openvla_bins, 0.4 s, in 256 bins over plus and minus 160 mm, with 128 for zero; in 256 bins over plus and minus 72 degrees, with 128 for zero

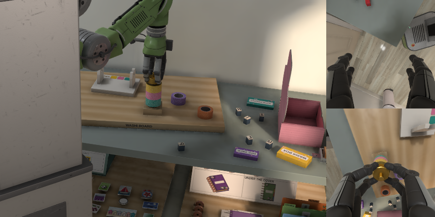R -29 -97 1731, -5 87 49, 21 -47 86, 11, tips 21 -11 144, 18 16 144, -18 15 144, -18 -13 145. L -655 -124 1661, 2 82 58, 24 56 -79, 126, tips 18 74 147, 18 -74 147, -18 -74 147, -18 74 147. Base. Camera 1707, 6 -88 -48

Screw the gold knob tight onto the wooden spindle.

132 117 126 130 104 114 1 128 128 128 128 128 128 128 128 128 128 128 128 129 128 130 128 128 128 255 128 128 128 128 128 128 128 128 128 128 128 128 128 128 128
